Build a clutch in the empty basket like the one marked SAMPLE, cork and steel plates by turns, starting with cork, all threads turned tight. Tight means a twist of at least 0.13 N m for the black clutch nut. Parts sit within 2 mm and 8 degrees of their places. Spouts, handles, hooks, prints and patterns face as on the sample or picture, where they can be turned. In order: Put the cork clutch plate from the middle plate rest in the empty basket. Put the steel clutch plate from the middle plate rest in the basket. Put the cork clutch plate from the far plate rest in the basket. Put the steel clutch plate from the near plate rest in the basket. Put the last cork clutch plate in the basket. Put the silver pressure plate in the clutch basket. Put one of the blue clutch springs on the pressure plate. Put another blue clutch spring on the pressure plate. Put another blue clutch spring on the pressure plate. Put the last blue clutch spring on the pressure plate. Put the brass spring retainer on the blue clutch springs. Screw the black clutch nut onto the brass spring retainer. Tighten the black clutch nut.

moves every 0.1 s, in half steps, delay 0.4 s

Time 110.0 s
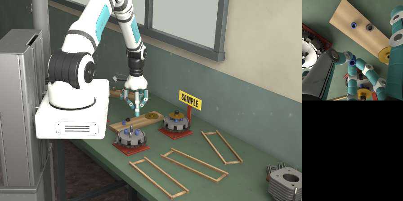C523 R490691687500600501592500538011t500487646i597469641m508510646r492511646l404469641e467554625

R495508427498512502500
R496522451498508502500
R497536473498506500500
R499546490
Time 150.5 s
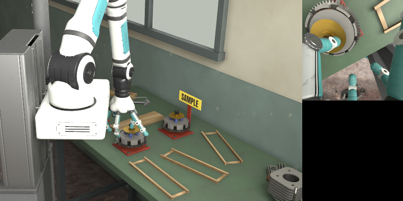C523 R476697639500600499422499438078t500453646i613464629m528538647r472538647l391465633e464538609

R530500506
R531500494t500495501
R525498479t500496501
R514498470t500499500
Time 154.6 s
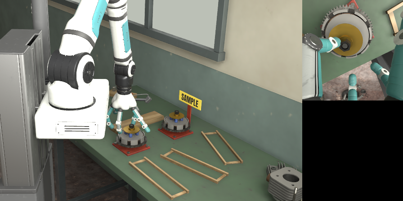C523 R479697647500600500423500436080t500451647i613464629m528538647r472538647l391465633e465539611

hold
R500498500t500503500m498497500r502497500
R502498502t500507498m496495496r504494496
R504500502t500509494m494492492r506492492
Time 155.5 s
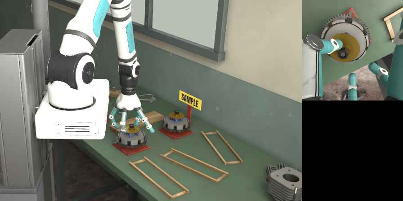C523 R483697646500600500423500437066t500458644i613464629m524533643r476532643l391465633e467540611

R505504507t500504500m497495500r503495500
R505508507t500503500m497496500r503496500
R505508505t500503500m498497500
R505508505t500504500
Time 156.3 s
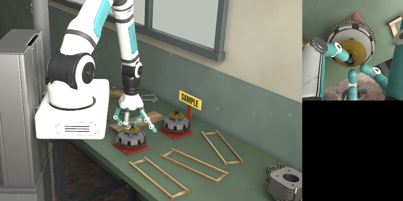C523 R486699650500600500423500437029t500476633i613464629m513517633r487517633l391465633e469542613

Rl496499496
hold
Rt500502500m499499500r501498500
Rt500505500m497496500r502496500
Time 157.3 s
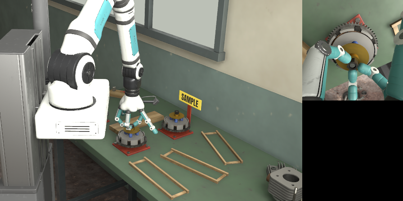C523 R487700651500600500423500437019t500482633i613464629m510514632r490514633l391465633e470544614

Rt500516489i494502505m492489491r507490490l503501502
Rt500514490i494502505l505502504
Ri494502505l505501504
R500498498500506500500i494502505m493489491l502501502
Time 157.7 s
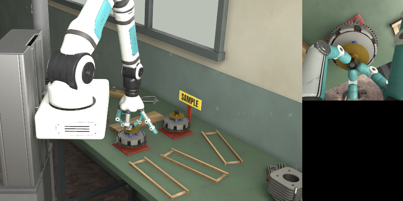C523 R486701651500600500423500437016t500482632i612464630m509512632r492512632l391465633e470544615

R500498498500512500500i494502504r507489490l501500501
R500498498500522500500i494502504
R498498498500538500500i493502504
R498498498500564500500i493502504l501500500
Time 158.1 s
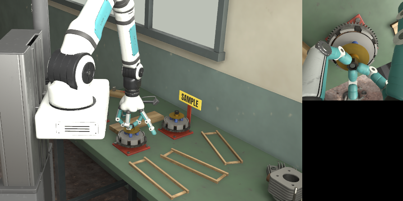C523 R486701651500600500422500437015t500483632i605466636m508512632r492512632l399467639e470544615

R500498498500588500500t500515488i493502504m492488489r508488488
R500498498500600500500t500517486i494502503m491486487r509486486
R499498496500602498500t500518485i495501502m490485486r510485485
R499498496500602498500
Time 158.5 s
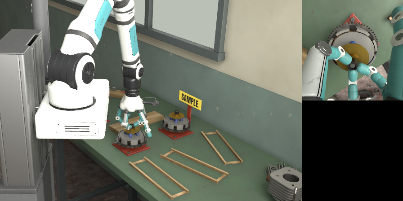C523 R486701651500600500410499457015t500483632i597469641m508512632r492512632l401468640e470544615

R499498496500602500500
R499498496500602500500
R499498496500602500500
R499498496500590500500
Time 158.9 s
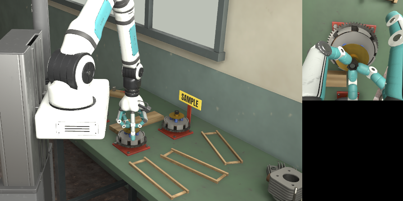C523 R487701651500600500405500530015t500484632i590471644m508512632r491512632l405469643e470544615

R499498496500574500500
R499498496500560500500
R497498496500554500500
R497498496500552500500
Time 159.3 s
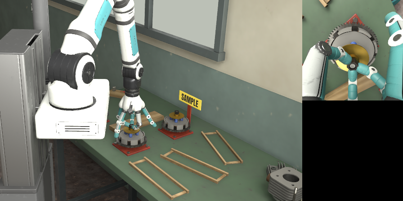C523 R487701651500600500452500588015t500484632i589471645m508512632r492512632l405469643e470544615

R497498496500552500500
R497498496500552500500
R497498496500552500500r508483484
R497498496500542500500
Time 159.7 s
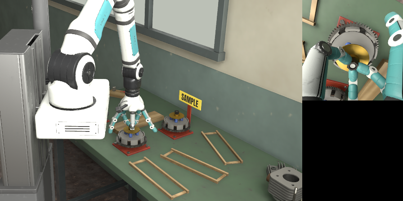C523 R487701651500600500496500600015t500484632i589471645m509512632r492513632l405469643e470544615

R497498496500528502500
R497498496500520502500m486487485
R497498496500518500500
R497498496500518500500
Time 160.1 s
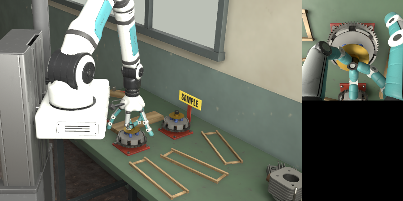C523 R487701651501600500533500594015t500484632i589471645m511511632r493514632l405469643e470544615

R497498496498518500500
R497498496498518500500m484489485r506481483
R497498496500518500500
R497498496500518500500
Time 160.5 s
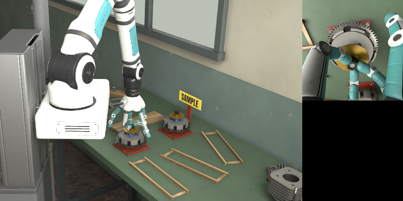C523 R487701651500600501548499588015t500484632i589471645m512510632r494514632l405469643e470544615

R497498496500518500500
R497498496500518500500t501517485m483489485r505480483
R497498496498518500500
R497498496498518500500
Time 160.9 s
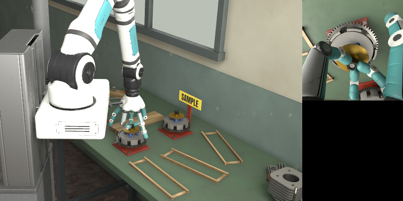C523 R487701651500600500559500581015t500484632i589471645m512510632r494514632l405469643e470544615

R497498496500518500500
R497498496500518502500t501517486m482490485r504479483
R497498496500518502500
R497498496500518500500
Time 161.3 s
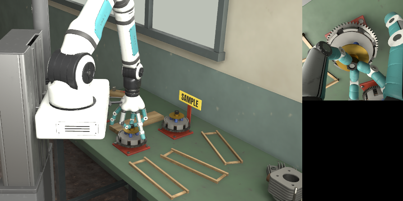C523 R487701651501600500569500572015t500484632i589471645m512510632r494514632l405469643e470544615

R497498496498518500500
R497498496498528500500t501517485m481491484r505479482
R497498496500542500500
R497498496500550500500t501517485
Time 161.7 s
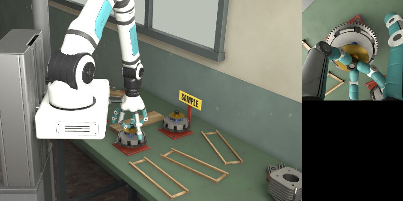C523 R487701651500600501578500563015t500484632i589471645m512510632r494514632l405469643e470544615

R497498496500552500500t501517486
R497498496500554500500t501517486m480492484
R497498496500554502500t501517485r505478481
R498498498500482500500t501517485m479493484r504477481
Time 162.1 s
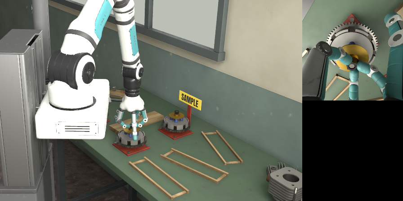C523 R487701651500600500590500543015t500484632i589471645m512510632r493514633l405469643e470544615

Rt502517485
Rt502517486
Rt502517486m481493485
Rt502517486
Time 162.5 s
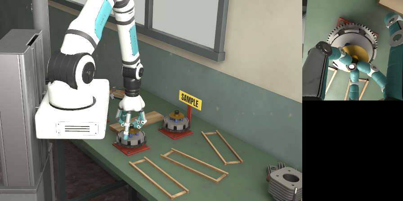C523 R487701652500600500599500512016t500484632i589471645m512509632r493515633l405469643e470544615

R499498494500508500500t502517485m480494485
R499498494500524502500t502517485r507477480
R499498494500538502500t502517485m484491485
R499498496500546500500t502517485m488489486r507479481
R498498500500548500500t501517485m494486488r510483483
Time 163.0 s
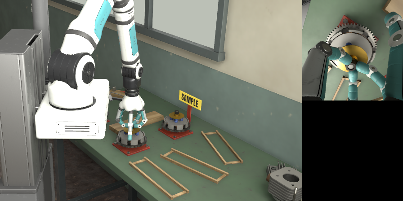C523 R487701652501600500596499528015t500484632i589471645m510509632r491514633l405469643e469544615

R498498500500544500500t501518485m494485488r509484484
R500498502500534500500t501518485m493484487
R500498502500518500500
hold
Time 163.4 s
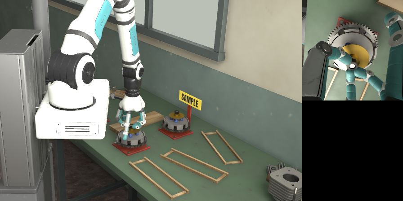C523 R487701651500600500600500503016t500484632i589471645m500516631r489510631l405469643e470544615

Rt501518484m492483486
hold
R498500504500508500500t501518483m493483486
R498500504500524500500
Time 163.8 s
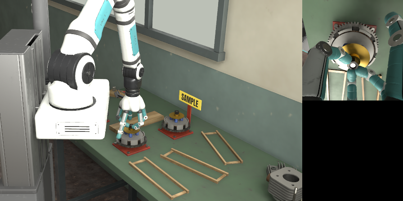C523 R487701651500600500598500480016t500484633i589471645m503516632r490511631l405469643e470544615

R498500504500538498500t501518483m494482486
R498500504500546498500
R498500504502548500500
R498500504502546500500
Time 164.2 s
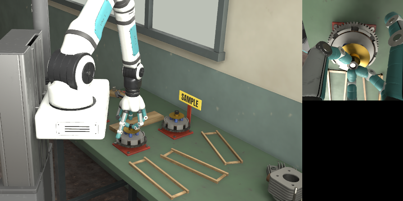C523 R487701651500600500597500475016t500484633i589471645m503516632r491511631l405469643e470544615

R498498504500534500500
R498498504500516500500
hold
Rt501518484m490484485r507484486
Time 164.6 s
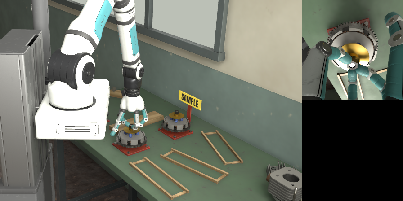C523 R487701651500600500583500445015t500484633i589471645m506514632r492512631l405469643e470544615

hold
R498498498500500500500
hold
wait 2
R498498498
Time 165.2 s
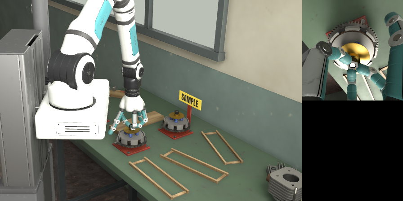C523 R487701651500600500577500436015t500484633i589471645m508514632r490510631l405469643e470544615

Rm490483485r508485487
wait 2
Rt500515488m493487489r506489491l496499498
Rt500505496m497495497r502496497l499500499
Rt500499500m499500500r499500500l501500500
Rm500501500r499501500
Rt500499500l503501502
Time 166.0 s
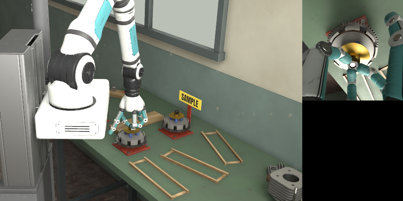C523 R487701651500600500577500436014t500484633i589471645m508513632r491510631l405469643e470544614

Rt500499500m501501500r499502500l501500501
Rt500497499i504499498m503503499r498504500l499500500
Rt500495499i510497495m505505499r497506500l491497494
Rt500497500i513496492m504503500r498505501l487496491
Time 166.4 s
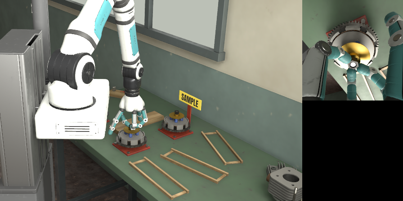C523 R487701650500600500577500436017t500482633i589471645m508514633r490510631l406469643e470544614

Ri513496492r499504501l491497493
Ri511497492l489497491
R500494502i509497493
R499486504i507498494l492498493
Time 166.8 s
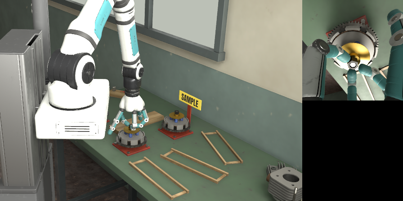C523 R487701651500600499577500436025t500478632i595469642m512517632r488515631l402468641e470544614

R499472504i505498496l493498494
R498460500l494498494
R498448498l496499496
R498440498l497499497
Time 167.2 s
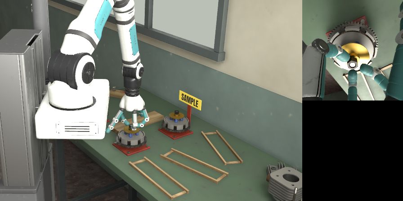C523 R487700651500600500577500436028t500478633i609465633m513518632r487517632l393465634e470544614

R498442498l496499496
R500448498l496499496
R500458498l497499497
R500468498
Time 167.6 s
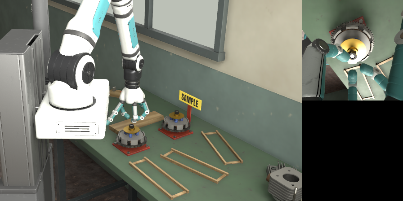C523 R487691651500600500577500436028t500478633i613463629m513518632r487517632l390465632e467538609

R498480498
R498488498
hold
R500498498
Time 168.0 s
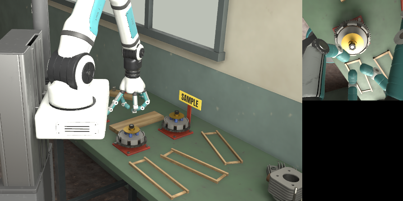C523 R487680651500600500577500436028t500478633i613463629m513518632r487517632l389464631e464532602

hold
hold
hold
hold
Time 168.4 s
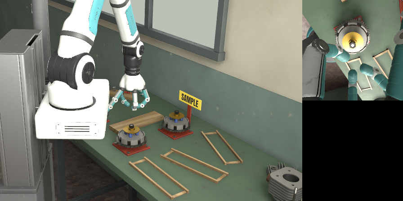C523 R487678651500600500577500436028t500478633i613463629m513518632r487517632l389464631e463531600

hold
hold
hold
hold
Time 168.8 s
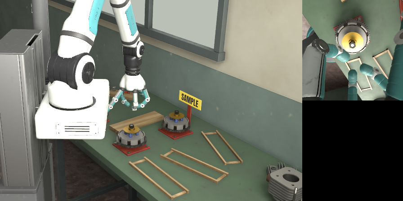C523 R487678651500600499577500436028t500478633i613463629m513518632r487517632l389464631e463531600

hold
hold
hold
hold
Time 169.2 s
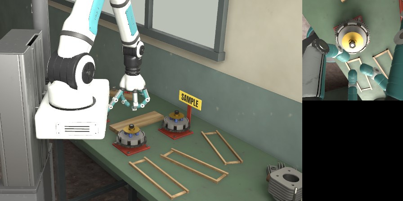C523 R487678651500600499577500436028t500478633i613463629m513518632r487517632l389464631e463531600

done
